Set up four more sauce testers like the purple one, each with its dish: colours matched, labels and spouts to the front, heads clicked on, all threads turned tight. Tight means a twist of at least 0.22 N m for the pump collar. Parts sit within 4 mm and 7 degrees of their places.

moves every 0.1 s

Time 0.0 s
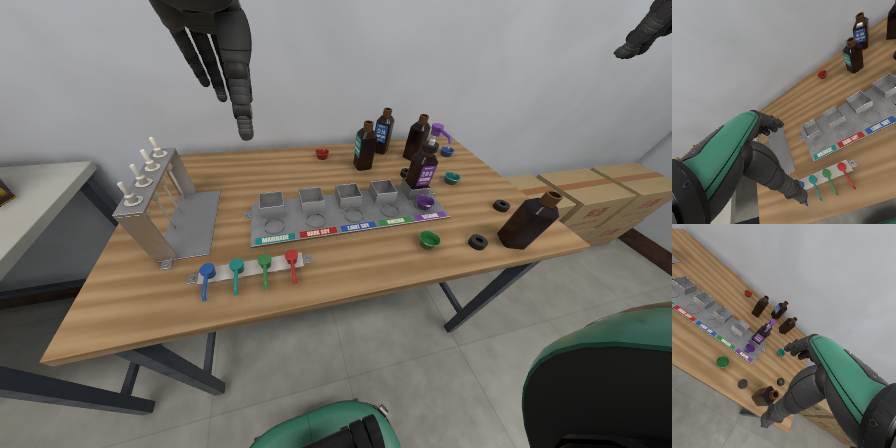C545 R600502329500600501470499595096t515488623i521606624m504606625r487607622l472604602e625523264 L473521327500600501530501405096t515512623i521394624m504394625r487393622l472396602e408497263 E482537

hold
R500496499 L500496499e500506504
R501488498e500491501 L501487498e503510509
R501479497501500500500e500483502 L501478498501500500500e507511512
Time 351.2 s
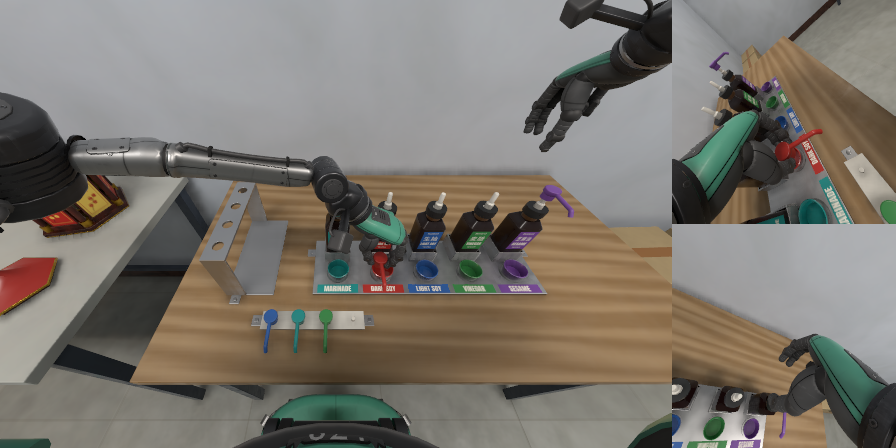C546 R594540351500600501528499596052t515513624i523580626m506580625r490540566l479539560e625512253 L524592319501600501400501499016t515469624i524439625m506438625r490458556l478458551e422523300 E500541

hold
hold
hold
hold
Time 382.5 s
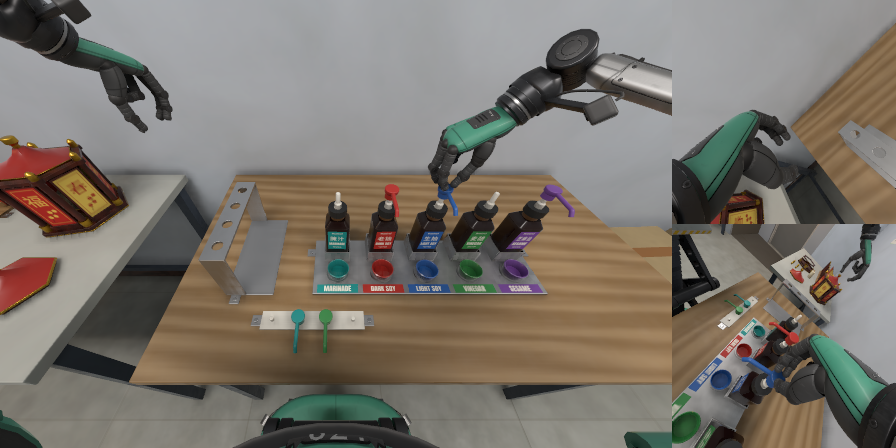C546 R558562344499600502400499496008t515536624i524558625m506559625r490540566l478539560e617521273 L409540367501600501479502402039t515480625i524426625m506426625r490460566l479461560e383511264 E500541

R504517500
R504518501i500501500
R504515501m500501501
hold
Rt500498501
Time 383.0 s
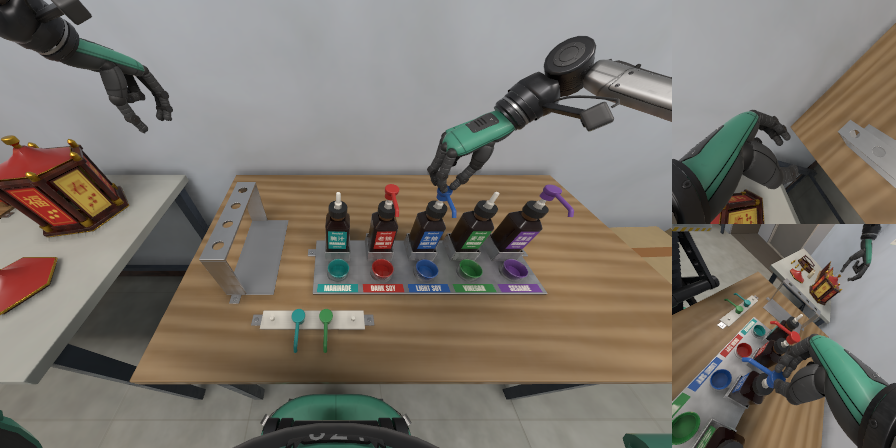C546 R559563345498600503400499496008t515536624i524558625m506558625r490540566l478539560e617522273 L409540367501600501479502402039t515480625i524426625m506426625r490460566l479461560e383511264 E500541

hold
Ri500502501m501502501
hold
R503512501t500491501i500509502m501509502
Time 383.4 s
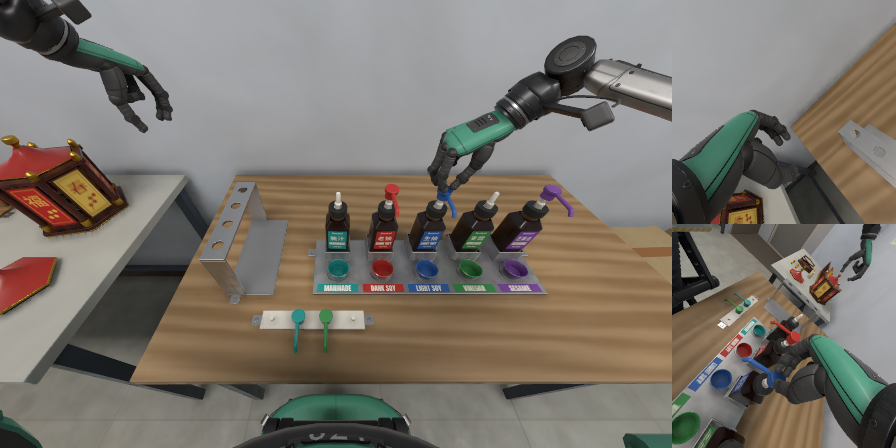C546 R559563345498600502400499496008t515536624i523558625m507559624r490540566l478539560e617522273 L409540367501600501479502402039t515480625i524426625m506426625r490460566l479461560e383511264 E500541

R502507501498501499500t500483500i500516501m500516501
R501502501498502499500t500477500i500522500m500522501
R499497501499503499500t500488500i500521500m500520501
R498494500t500498500i500508500m500514501
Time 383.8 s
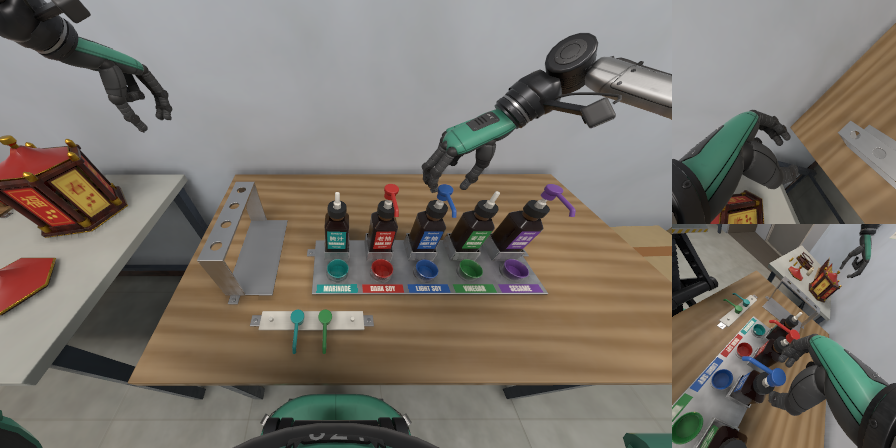C547 R558563344499600501400499498051t515516625i523581625m507581625r490540566l478539560e616522272 L409540367501600501479501402039t515480625i524426625m506426625r490460566l479461560e383511263 E500541

Rt500504500i500496500m500498500
Ri500493500m500492500
Ri500495500
hold
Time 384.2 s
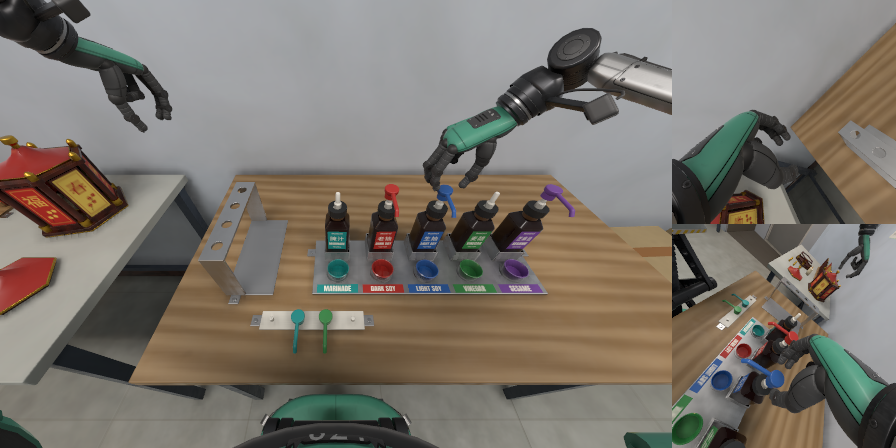C547 R558562344500600501400500499040t515520624i523575625m507575625r490540566l478539560e617522272 L409540367501600501479501402039t515480625i524426625m506426625r490460566l479461560e383511263 E500541

hold
R500503500
R500508500
R500513499
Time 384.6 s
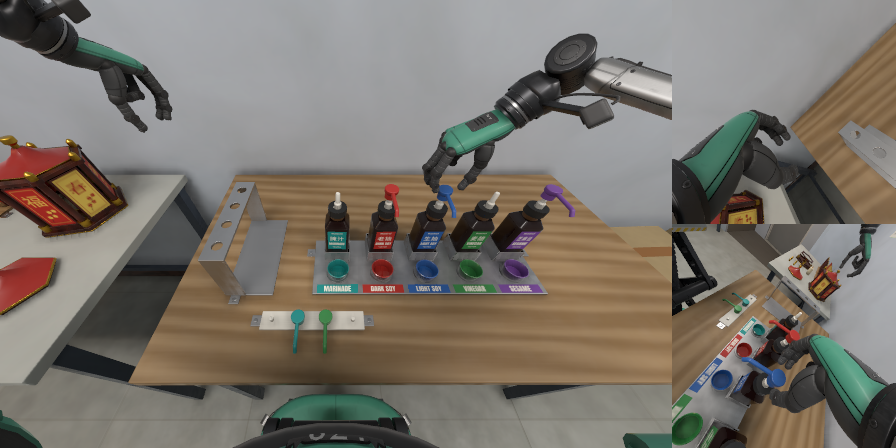C547 R558564344499600501400500499040t515520624i523574625m507574625r490540566l478539560e617522272 L409540367501600501479501402039t515480625i524426625m506426625r490460566l479461560e383511263 E500541

R500515499
R500513500e501500498
hold
R500502500
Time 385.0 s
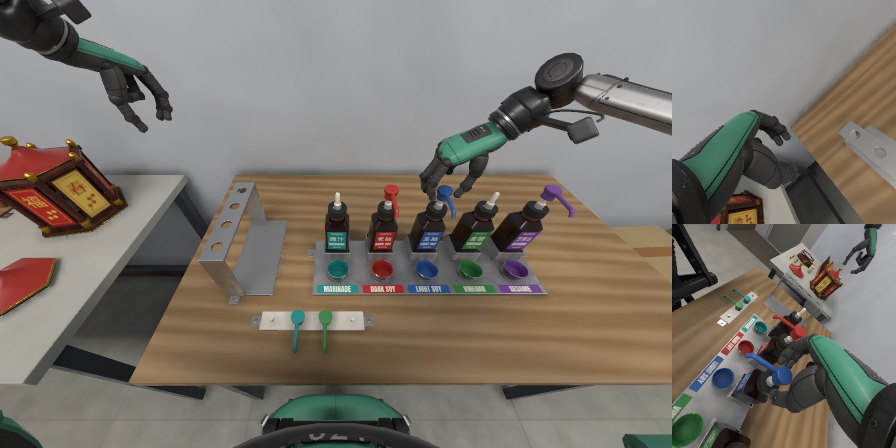C547 R558568344499600501400499499040t515520624i523574625m507574625r490540566l478539560e617523272 L409540367501600501479501402039t515480625i524426625m506426625r490460566l479461560e383511263 E500541

hold
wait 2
Rt500505500i500495500m500494500
Rt500510500i500489500m500489500
Rt500511500i500488500m500488500
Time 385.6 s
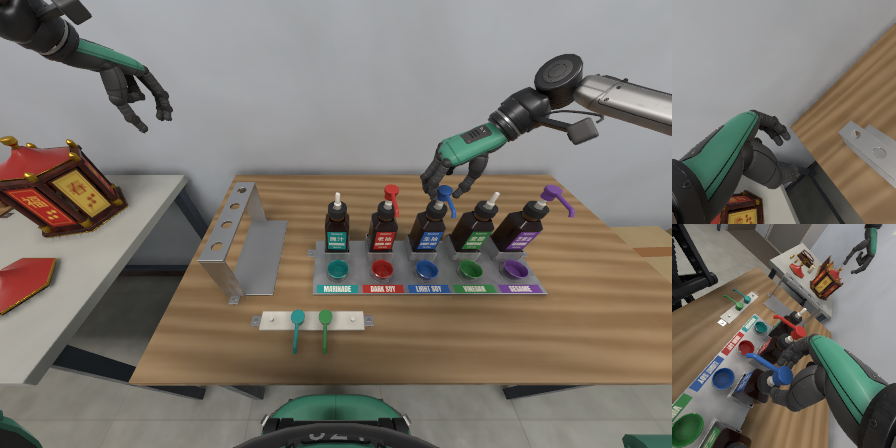C547 R558568344499600501400500499030t515524625i523569626m507569626r490540566l478539560e617523272 L409540367501600501479501402039t515480625i524426625m506426625r490460566l479461560e383511263 E500541

Rt500503499i500499499m500498499
Rt501509498i500497499m499496498r500500498l501500499
Rt502518494i499493497m499492496r500500497l501500497
R500499500t502523492i499489497m499488495r500500497
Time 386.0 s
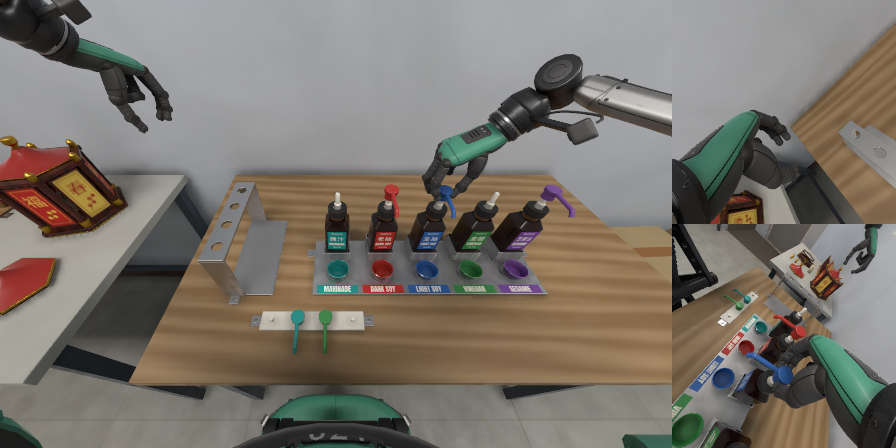C547 R558569344500600501400500499018t516531624i523564625m506564625r490540564l479539558e617523272 L409540367501600501479501402039t515480625i524426625m506426625r490460566l479461560e383511263 E500541

Rr500500497l501500497
Rt501517494m500489496r500500497
Rt500513496i499494498m500491497r500500497l500500498
R500497500r500500497l500500498
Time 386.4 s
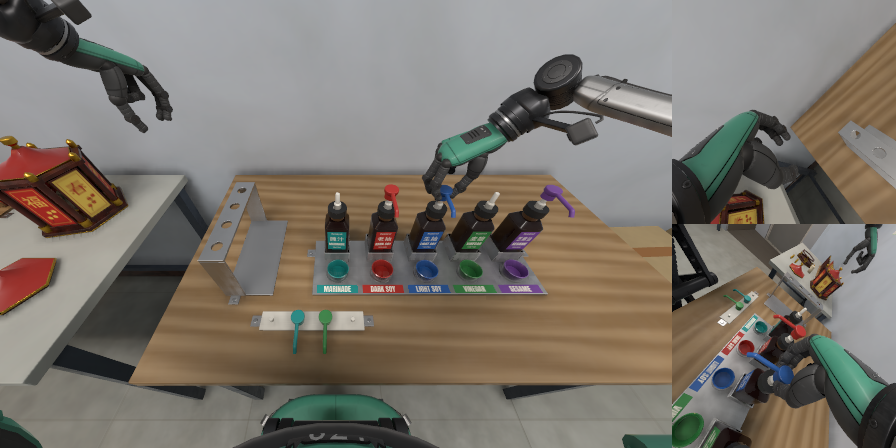C547 R558569344500600501400500499016t516532623i524562624m506564625r490540561l479539555e617523272 L409540367501600501479501402039t515480625i524426625m506426625r490460566l479461560e383511263 E500541

R500496500m500492497l500500498
R500494500r500501497l500501498
R500494499
R499494499
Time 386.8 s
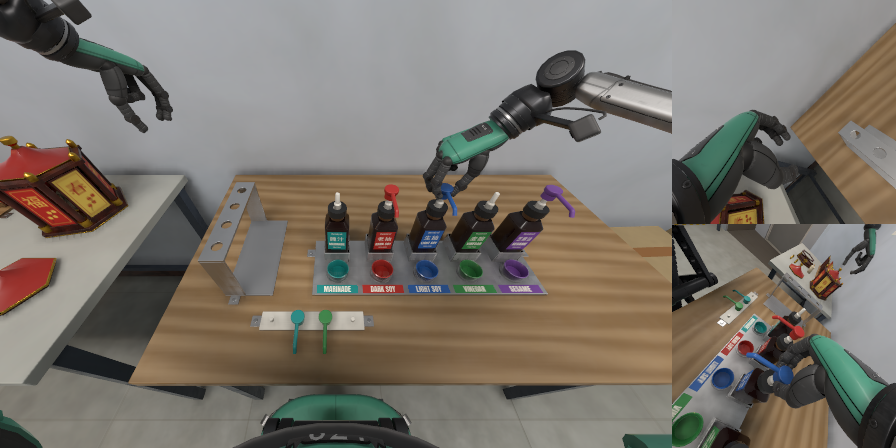C547 R558567344500600501400500499017t515532624i524562624m506564625r491540558l479540553e617523272 L409540367501600501479501402039t515480625i524426625m506426625r490460566l479461560e383511263 E500541

Rt501515495i499493498m500491496r499501499l500501499
R500496500t501518494i499492498m500490496
Rt501520493i498491498m499489496r500501499l500501499
Rt501521492i498491497m499488495r500502499
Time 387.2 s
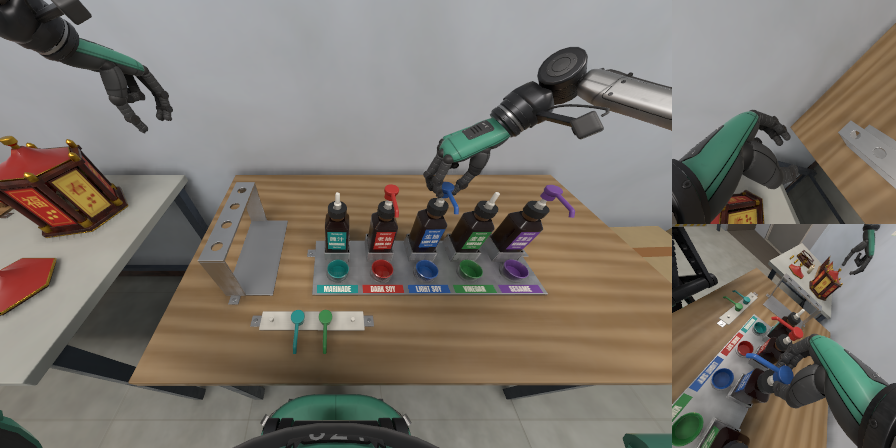C547 R558567344500600501400500499016t515532624i524562625m506564625r490541557l478541552e617522272 L409540367501600501479501402039t515480625i524426625m506426625r490460566l479461560e383511263 E500541

Rt502522492i498489497m499487495
hold
hold
R499498499
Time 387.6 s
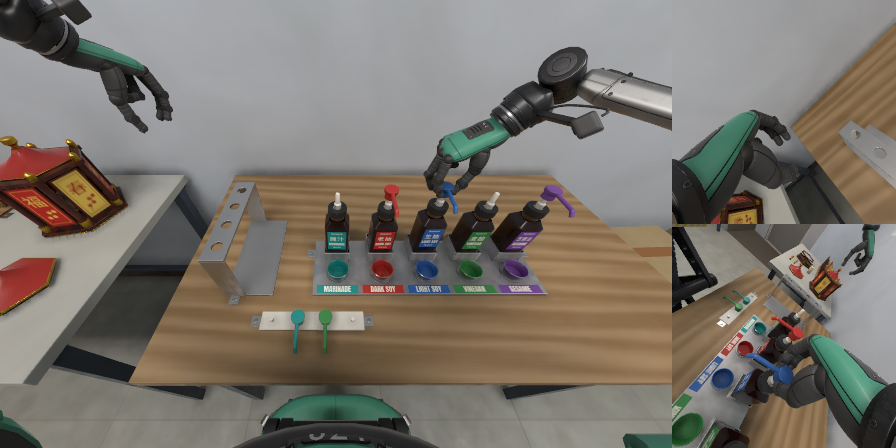C547 R558567344499600501400499499016t515532624i523561625m506563625r490543556l478542551e617522272 L409540367501600501479501402039t515480625i524426625m506426625r490460566l479461560e383511263 E500541

R499498498
hold
hold
hold
R500502499
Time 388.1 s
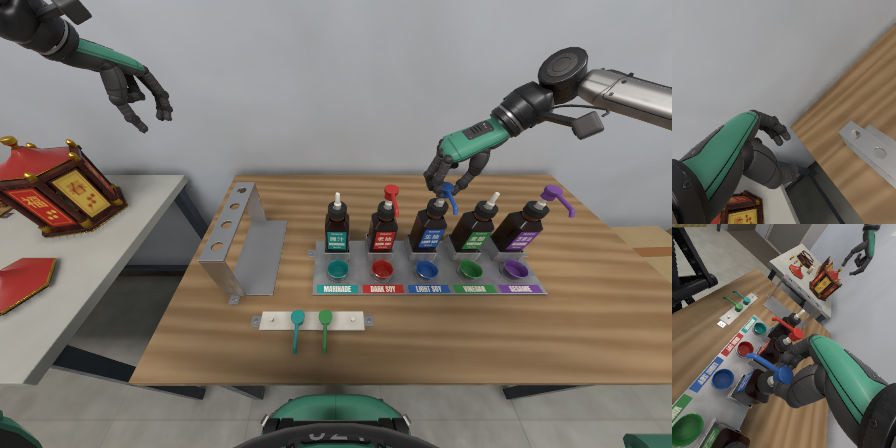C547 R558567344499600501400499499016t515532624i523561625m506563625r490543556l478542551e617522272 L409540367501600501479501402039t515480625i524426625m506426625r490460566l479461560e383511263 E500541

R501506498
R501505498
R500501499
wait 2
R500501499t500512497i499495499m500494498
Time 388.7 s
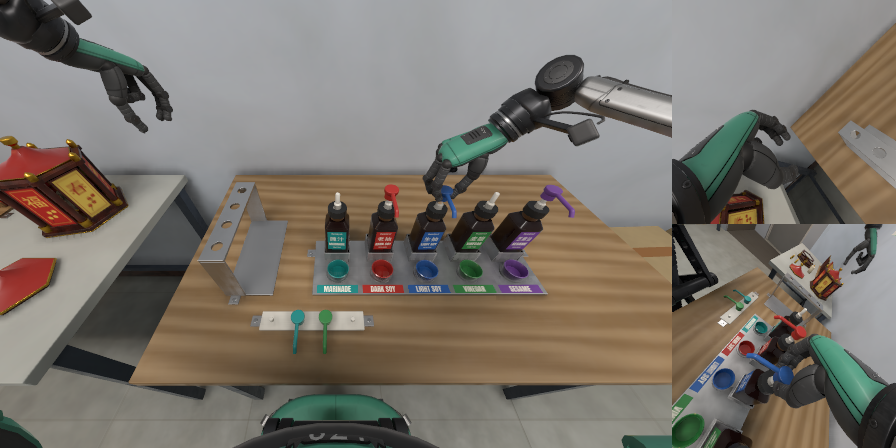C547 R558569343499600501400499499016t515532624i523561625m506563625r490543556l478542551e617523271 L409540367501600501479501402039t515480625i524426625m506426625r490460566l479461560e383511263 E500541

Rt500499500i500499500m500499500
Ri500501500m500501500
Rt500499500i500502500m500502500
Rt500499500i500503500m500502500
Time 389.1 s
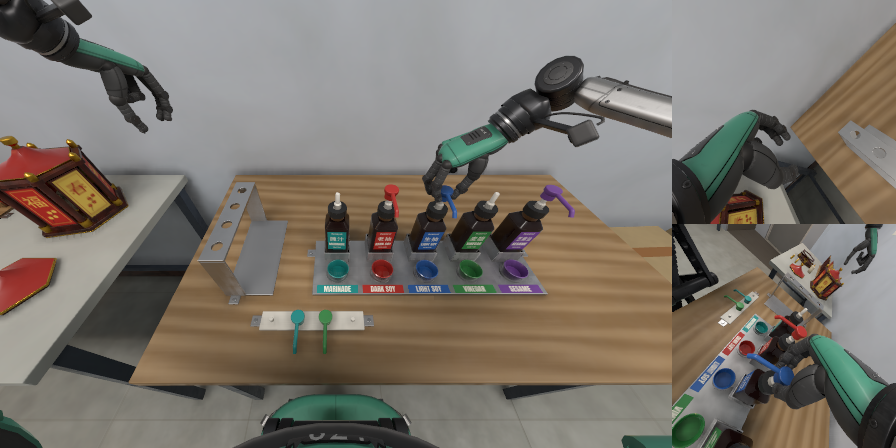C547 R558569343499600501400499499020t515529624i524563625m506565625r490543556l478542551e617523271 L409540367501600501479501402039t515480625i524426625m506426625r490460566l479461560e383511263 E500541

R500500500t500498500i500503500m500503500
Rt500491500i500509500m500508500r500499504l500498502
Ri500509500m500508500l501497503
Rr500497504l501498505
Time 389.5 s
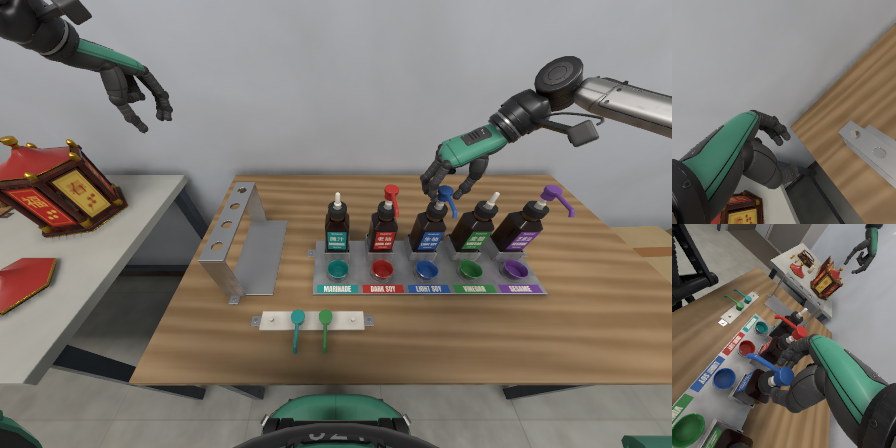C547 R558569343500600501400500499035t515522624i524571625m506572625r490542559l478540553e617523271 L409540367501600501479501402039t515480625i524426625m506426625r490460566l479461560e383511263 E500541

Rm501502500r500499505
Rr500499505l500500503
Rr500500504
R500494500l500500502
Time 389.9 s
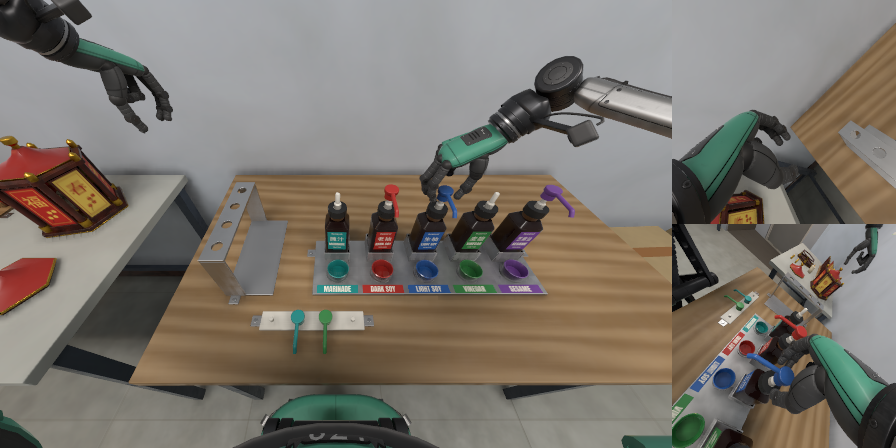C547 R558569343500600501400500499039t515520624i524574625m507574625r490540565l478539557e617523271 L409540367501600501479501402039t515480625i524426625m506426625r490460566l479461560e383511263 E500541

R500485500
R498472499r500500501l500500502
R494459497
R483459490
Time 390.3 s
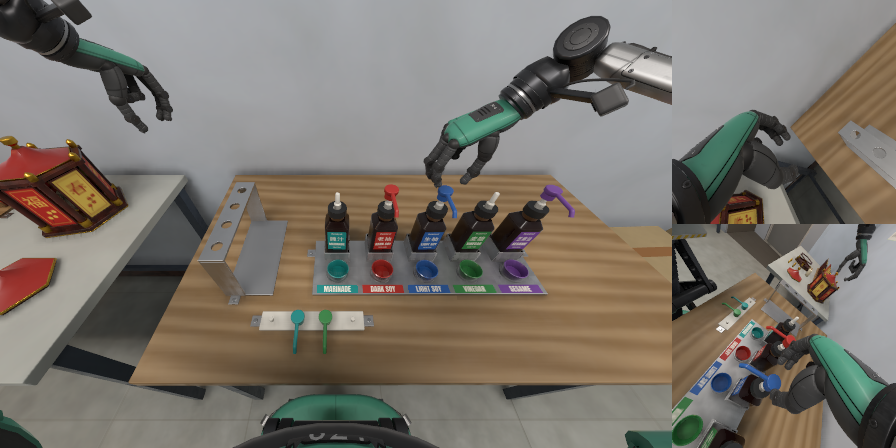C547 R557556343499600501400499499039t515520624i524574625m507574625r490540566l478539560e617521272 L409540367501600501479501402039t515480625i524426625m506426625r490460566l479461560e383511263 E500541

R468469481e499486500
R456486474
R452500471500501500500
R452512471
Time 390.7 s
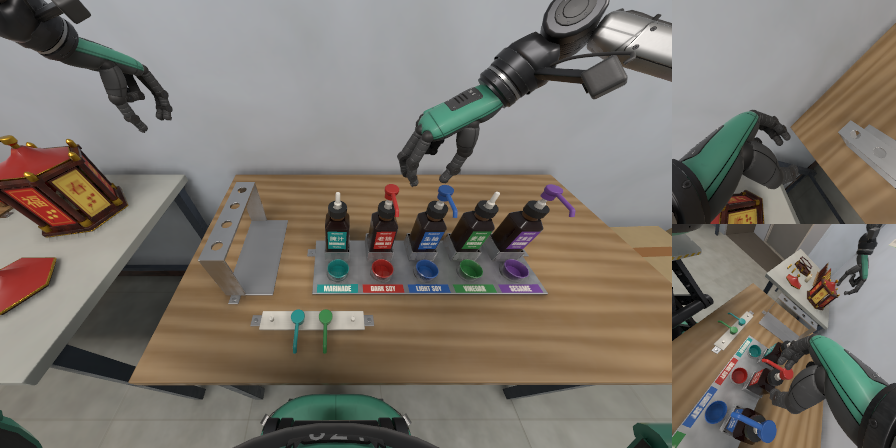C547 R539552332500600501400500499039t515520624i524574625m507574625r490540566l478539560e616517272 L409540367501600501479501402039t515480625i524426625m506426625r490460566l479461560e383511263 E500541

R453518471
R453521472e493498509
R454523473
R455525473
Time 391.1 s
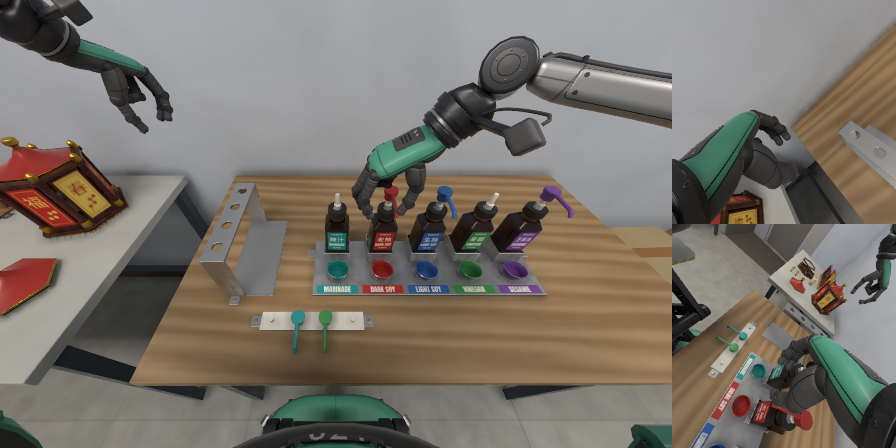C546 R520561321500600501400500499039t515520624i524574625m507574625r490540566l478539560e613517276 L409540367501600501479501402039t515480625i524426625m506426625r490460566l479461560e383511264 E500541

R455527473
R456528474e483500519
R457530475e479499521
R459533475e476501522
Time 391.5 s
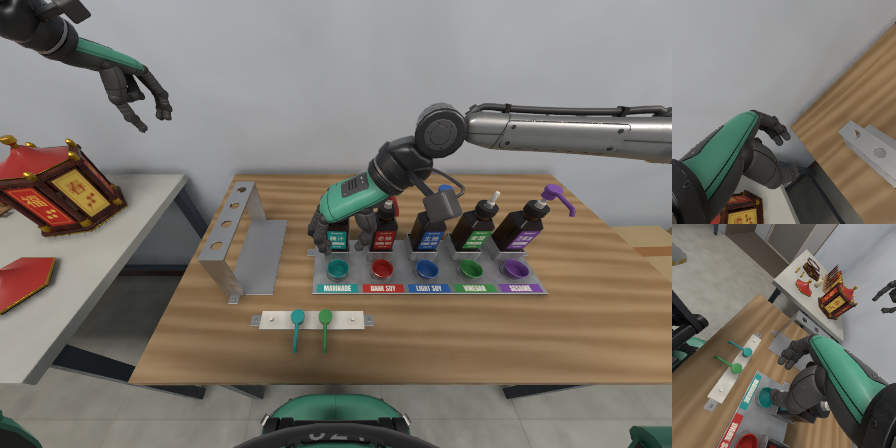C547 R502573310500600501400500499039t515520624i524574625m507574625r490540566l478539560e606517283 L409540367501600501479501402039t515480625i524426625m506426625r490460566l479461560e383511263 E500541

R460534476e472502523
R462537477e469503523
R465541479
R470544482501501500500
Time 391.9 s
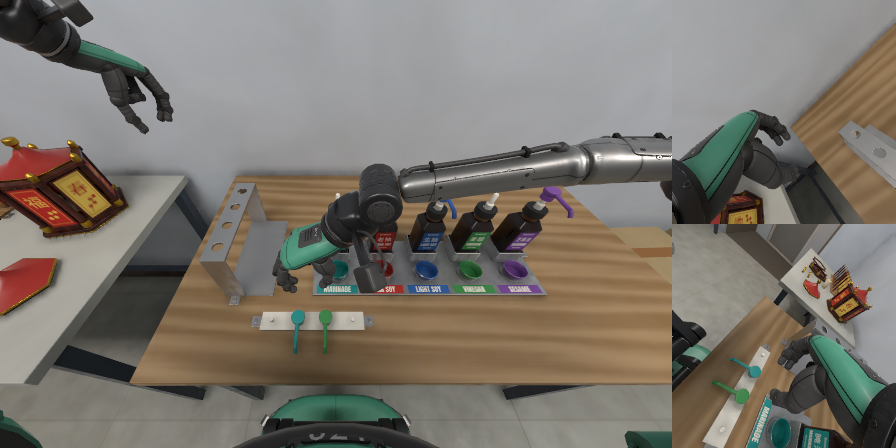C546 R487589301500600500400500499039t515520624i524574625m507574625r490540566l478539560e593519293 L409540367501600501479501402039t515480625i524426625m506426625r490460566l479461560e383511264 E500541

R476547486
R484543491
R492533496
R498521499e494509503
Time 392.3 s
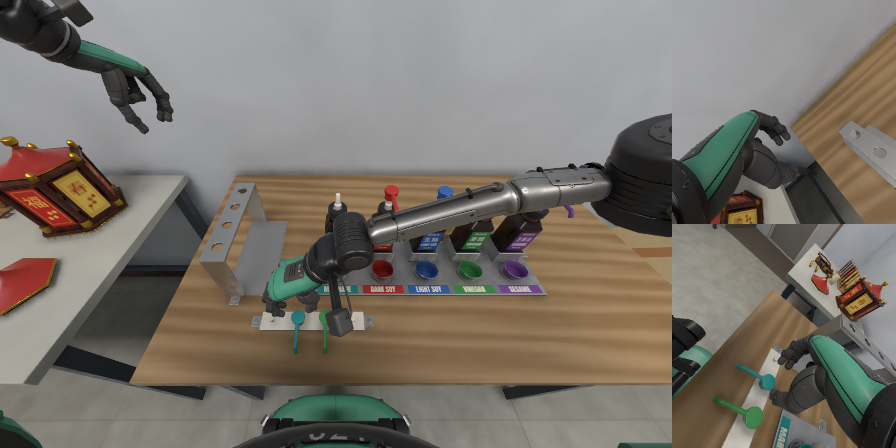C546 R481605298500600501400500500039t515520624i524574625m507574625r490540566l478539560e584527298 L409540367501600501479501402039t515480625i524426625m506426625r490460566l479461560e383511263 E500541

R500510501
hold
hold
R500500500
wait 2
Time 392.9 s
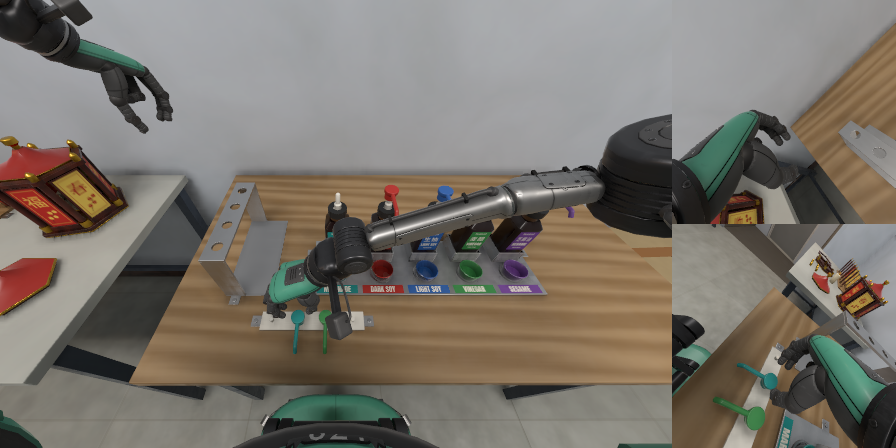C547 R481606298500600501400500500039t515520624i524574625m507574625r490540566l478539560e583527299 L409540367501600501479501402039t515480625i524426625m506426625r490460566l479461560e383511263 E500541

R500506500
R500513501499500501500
R500521500
R501525500
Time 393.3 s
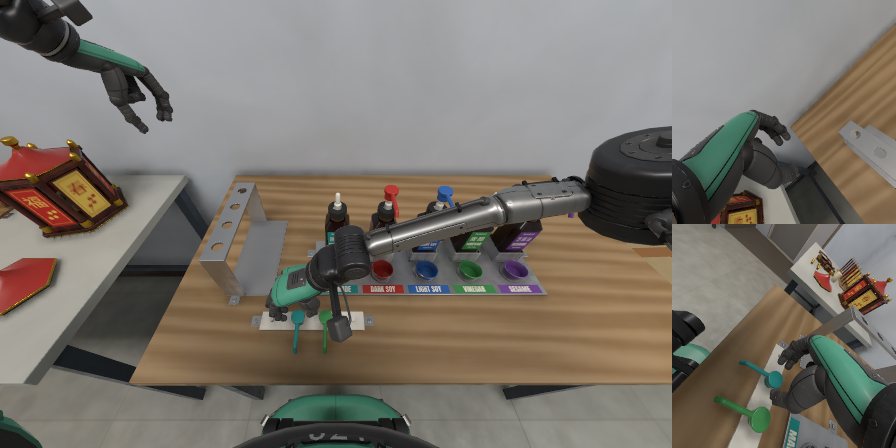C547 R481613298499600500400499500039t515520624i524574625m507574625r490540566l478539560e583530299 L409540367501600501479501402039t515480625i524426625m506426625r490460566l479461560e383511263 E500541

R501523500
R500517500
R500509500
hold
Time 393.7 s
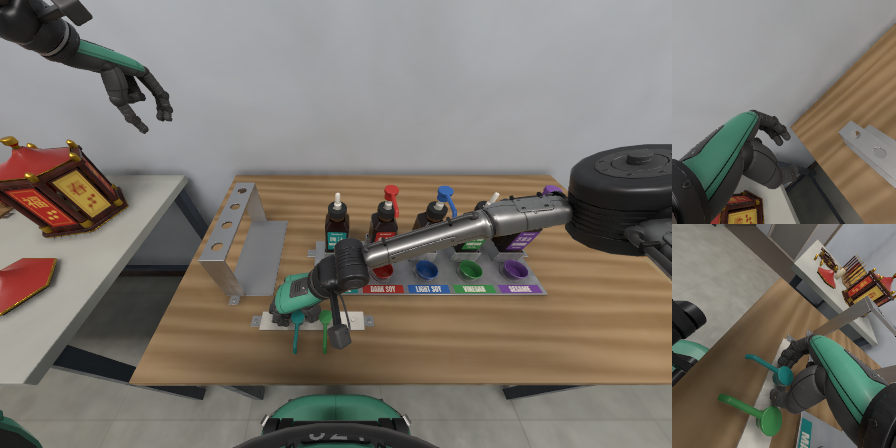C547 R481619298499600500400499500039t515520624i524574625m507574625r490540566l478539560e582535299 L409540367501600501479501402039t515480625i524426625m506426625r490460566l479461560e383511263 E500541

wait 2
Rt500505500i500495500m500494500
Rt500511500i500489500m500489500
Rt500511500i500489500m500488500
Rt500509500i500495500m500495500
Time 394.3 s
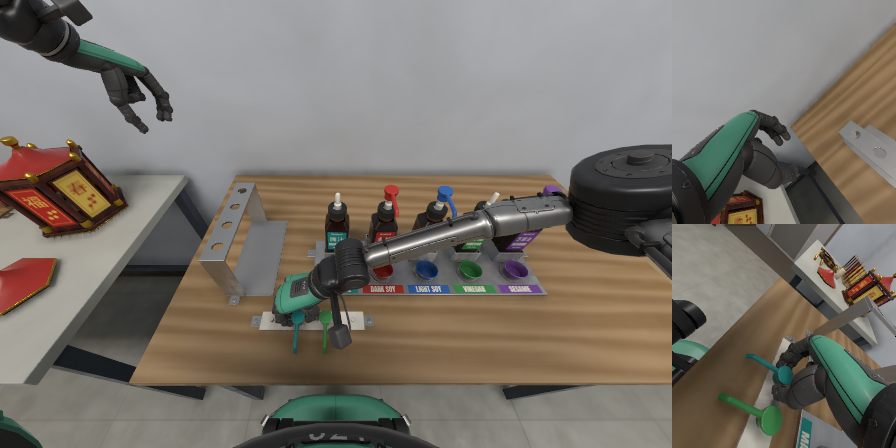C547 R481619298499600500400499500021t515528624i524564625m507564626r490540566l478539560e582535299 L409540367501600501479501402039t515480625i524426625m506426625r490460566l479461560e383511263 E500541

Rt500499500i500498500
Rt501507498i499496499m499495498r500500499l501500499
Rt502517494i499492497m499490495r500500497l501500497
Rt503524491i498489496m499488494
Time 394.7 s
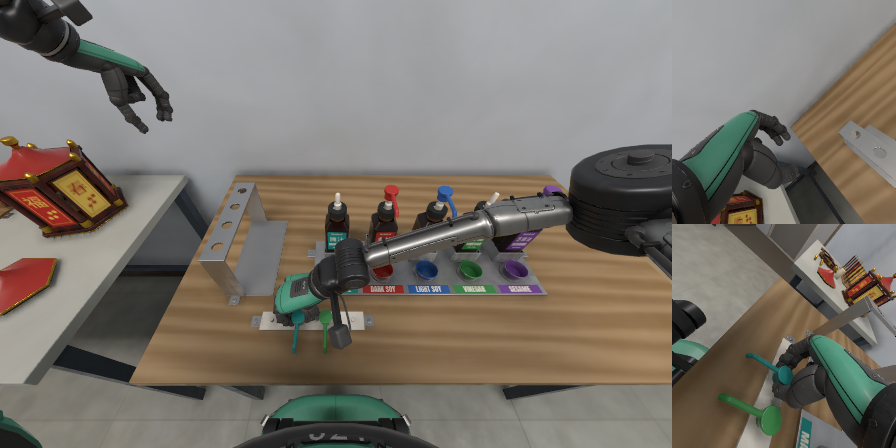C547 R481619298499600500400499500017t515530624i523562625m506562625r490540565l479539558e582535299 L409540367501600501479501402039t515480625i524426625m506426625r490460566l479461560e383511263 E500541

Rt501515495i499493498m500492497r500500497l501500497
Rr500500497l501501497
R500496500r500500497
R500488500r500500497l500500498
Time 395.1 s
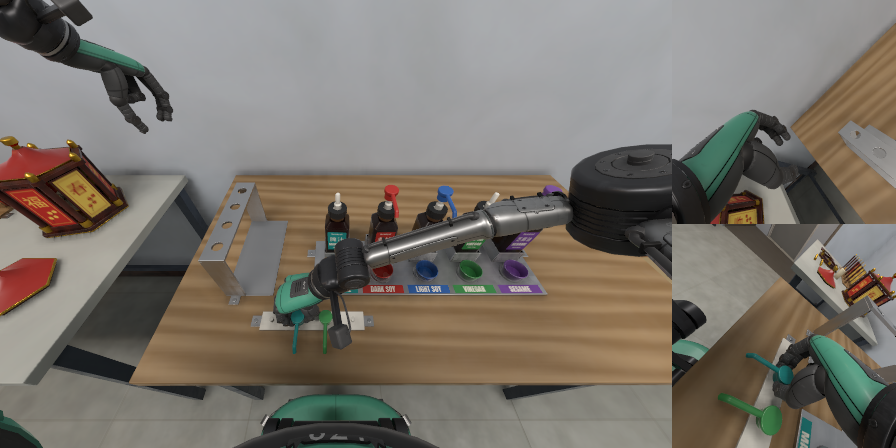C547 R481618298499600500400499500016t515531623i523562625m506562625r490540561l479540555e582535299 L409540367501600501479501402039t515480625i524426625m506426625r490460566l479461560e383511263 E500541

R500476501r500500497l500500498e503484500
R500464502e506476499
R503455506e508472497
R506450512r499501498l500501499e512472494
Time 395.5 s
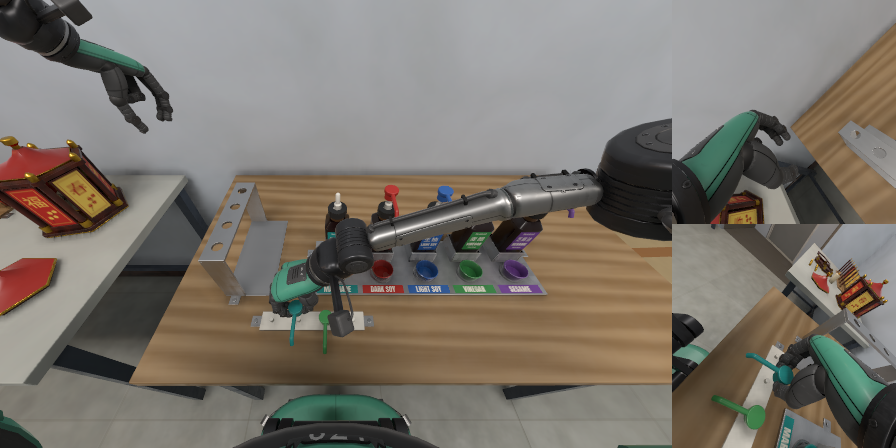C547 R481605299499600501400499500016t515531623i524562625m506562625r491540558l479540553e584527298 L409540367501600501479501402039t515480625i524426625m506426625r490460566l479461560e383511263 E500541

R509449519t501516495i499492497m499491496
R511450525t501519494i499491497m499489495r500501499l500501499
R514455530t501521492i498490496r500502499l500501499
R516458534m500489495
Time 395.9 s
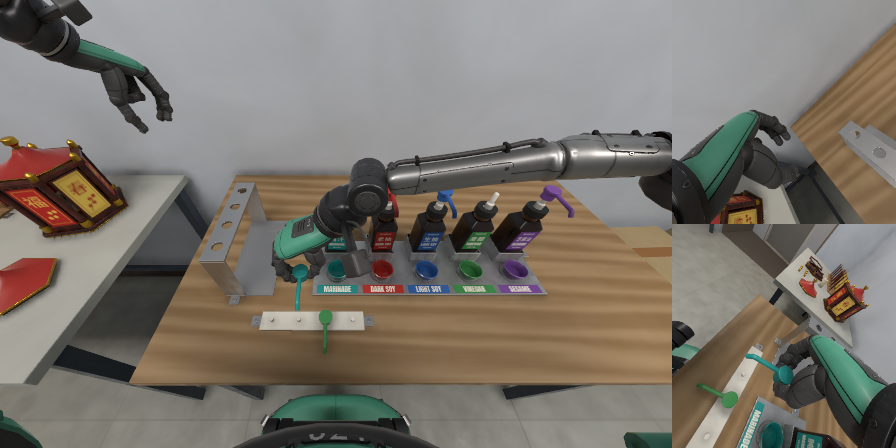C546 R486585309499600501400499500016t515531623i524561625m506562625r490541557l478541551e591519295 L409540367501600501479501402039t515480625i524426625m506426625r490460566l479461560e383511264 E500541

R518461538t502522492i498489497m500487495
R519464540t502520493i499490497m500488495r500501499e505494496
R519467542t502517495i499491498m500489496e502495498
R520469543t502515496i499493498m499490496e499496500
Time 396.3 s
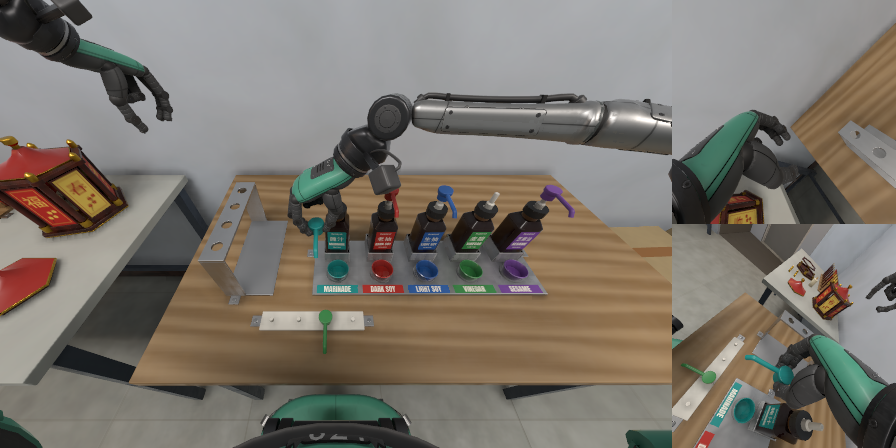C547 R493570325499600501400499500016t514531623i524561625m507562625r490543556l478542551e594517293 L409540367501600501479501402039t515480625i524426625m506426625r490460566l479461560e383511263 E500541

R520473543m499490496e496498502
R520480544e493499504
R516491536
R510506521t502518494
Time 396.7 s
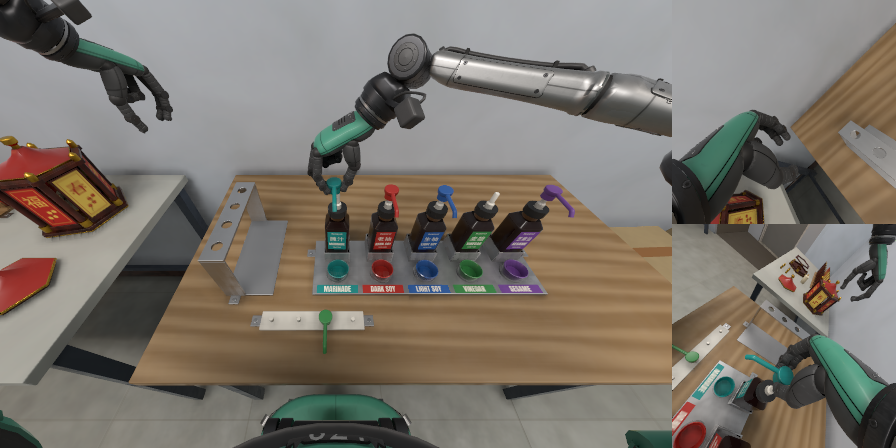C547 R501561342499600500400499500016t515530624i524561625m506562625r490543556l478542551e592517294 L409540367501600501479501402039t515480625i524426625m506426625r490460566l479461560e383511263 E500541

R505511508t502520493i498491497m500489495
R502508502t501516495i499493498m500491497
R501503501m500491496
R500501500
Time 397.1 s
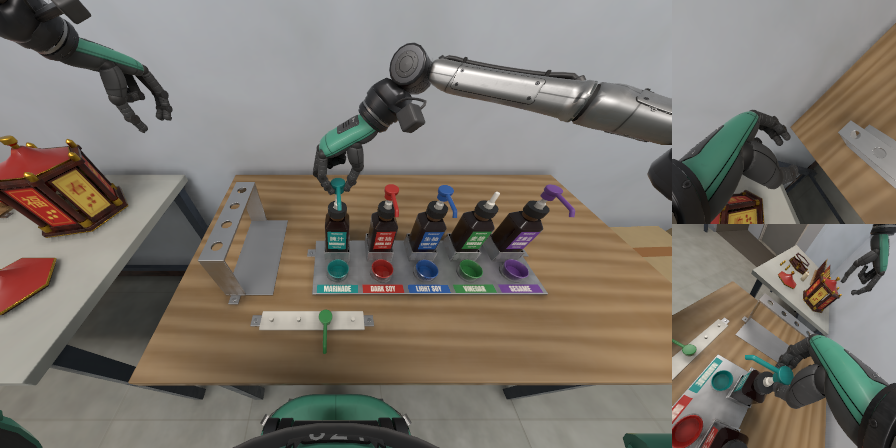C547 R502564344499600500400499500016t514531624i524561625m506562625r490543556l478542551e592519294 L409540367501600501479501402039t515480625i524426625m506426625r490460566l479461560e383511263 E500541

hold
hold
R500501499503503500500
R500502498505506500500
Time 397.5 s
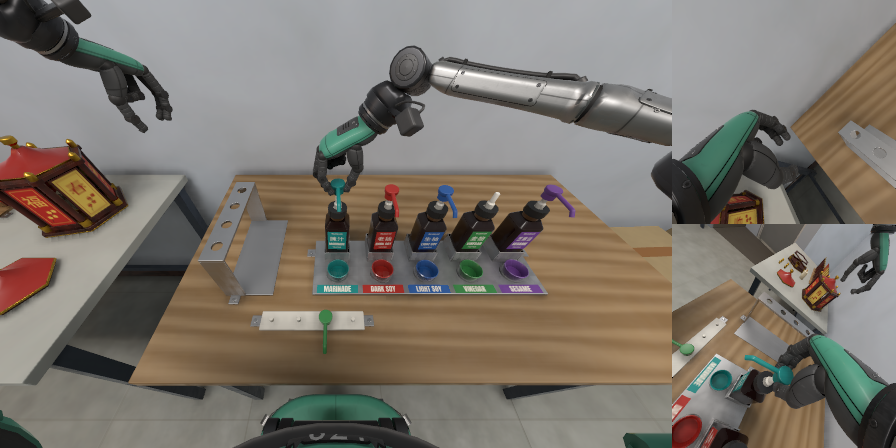C547 R502565344499600503400499503016t514531624i524561625m507562625r490543556l478542551e592519294 L409540367501600501479501402039t515480625i524426625m506426625r490460566l479461560e383511263 E500541

R500504498
R500505499501502501500
R500507500
R500507500498500500500
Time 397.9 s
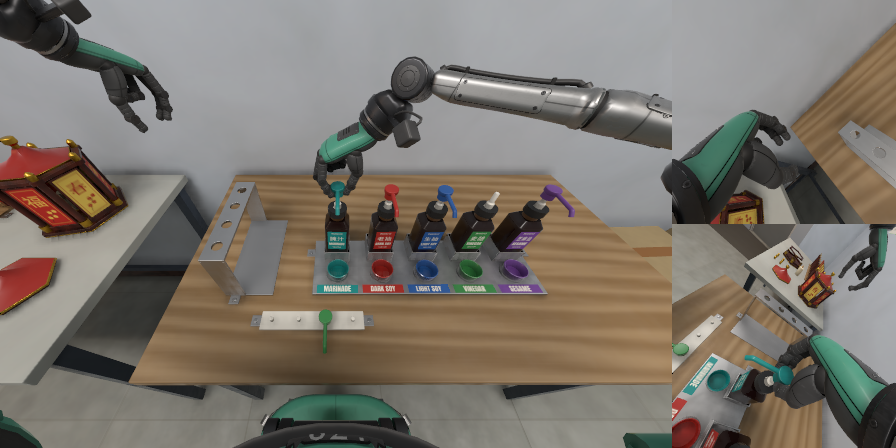C547 R502567344498600505400498506016t514531624i524561625m507562625r490543556l478542551e594519293 L409540367501600501479501402039t515480625i524426625m506426625r490460566l479461560e383511264 E500541

R500508500t502518494i498492497m499489496
R501509500497500500500t503521493i498491497
R501509500t503523492i498490497m499487495
hold
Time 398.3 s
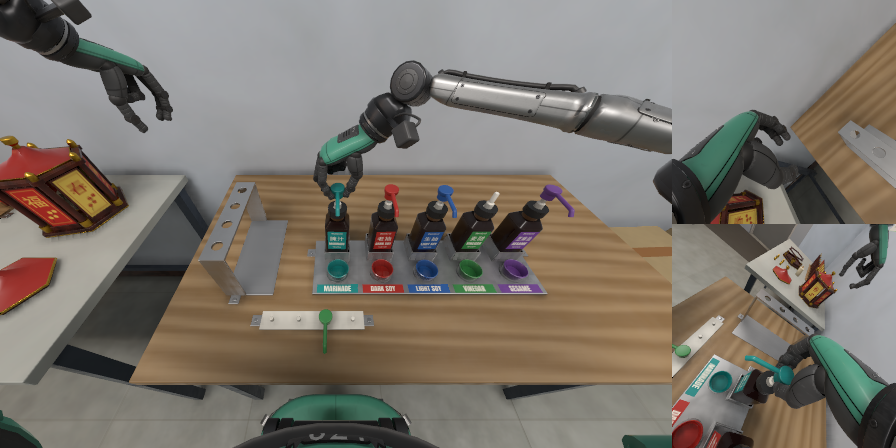C546 R502568344498600502400498506015t514531624i523560625m506562625r490543556l478542551e594520294 L409540367501600501479501402039t515480625i524426625m506426625r490460566l479461560e383511264 E500541

hold
R501507501499500499500t502517494i499493497m500490496
Rt501506498i500498499m500497499
Rt500499500i500501500m500501500
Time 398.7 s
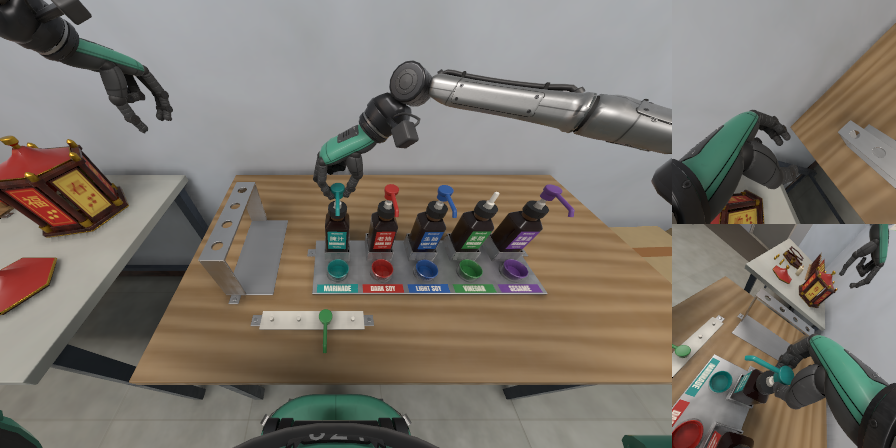C546 R502568344498600502400498506016t515530623i524561625m506562625r490543556l478542551e593520294 L409540367501600501479501402039t515480625i524426625m506426625r490460566l479461560e383511264 E500541

R501506500t500499500i500501500
Rt499498500i500502500m500502500
Rt499498500i500502500m500502500
Rt500494500i500507500m500506500r500499501l500499501
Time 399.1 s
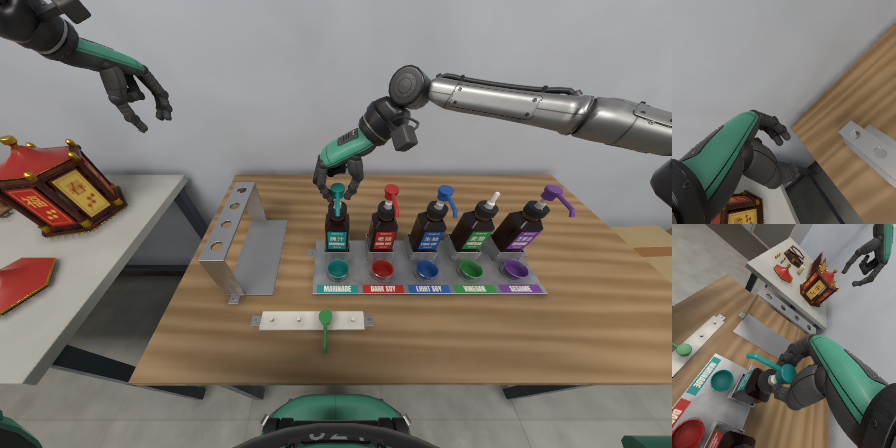C547 R502569344499600501400499506022t514528624i524564625m506565625r490543556l478541551e593520293 L409540367501600501479501402039t515480625i524426625m506426625r490460566l479461560e383511263 E500541

Rt500494500i500508500m500507500r500499502l501498503
Rm500505500r500498506l501498505
Rr500499504
R500498500t501499501
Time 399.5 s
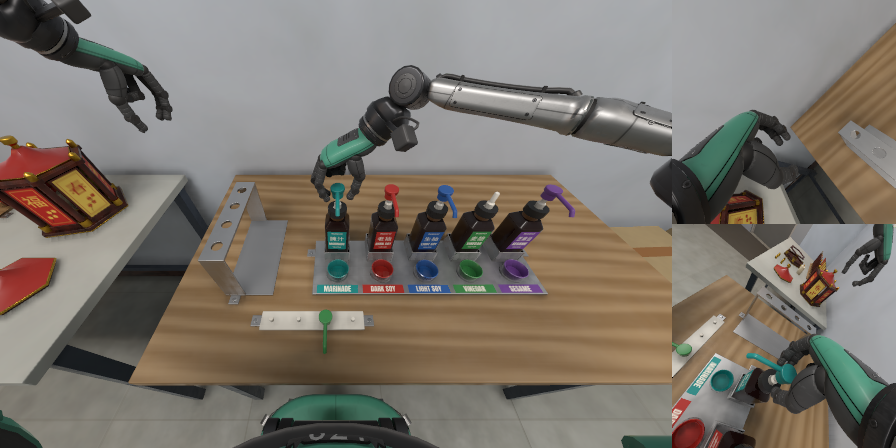C547 R502569344499600501400499506034t514523624i524571625m506571625r490541561l479539556e593521293 L409540367501600501479501402039t515480625i524426625m506426625r490460566l479461560e383511263 E500541

R499490499r500500502l500500502
R499481499e499490499
R499477499r500500502l500500502e498486499
R500479500499500499500r500500502l500500502e498489499
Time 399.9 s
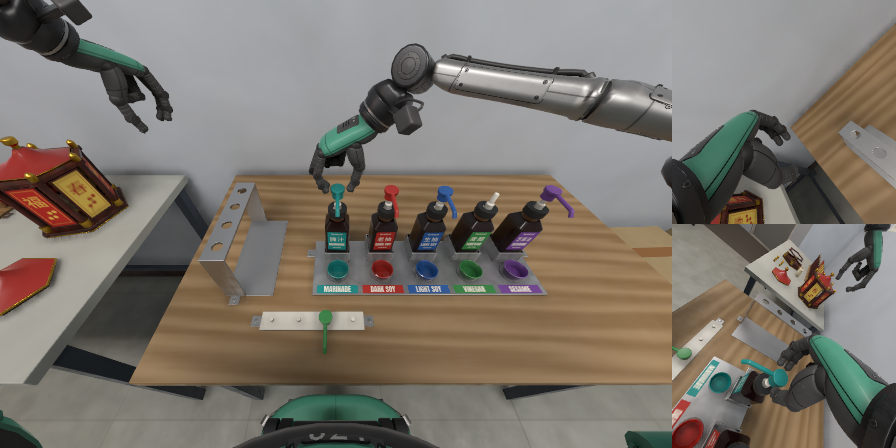C547 R502563344499600501400499506034t515522625i524571625m506571625r490541563l478539558e593517293 L409540367501600501479501402039t515480625i524426625m506426625r490460566l479461560e383511263 E500541

R500488500r500500502
R500494501r500500502
Rl501500501
Rr500499501
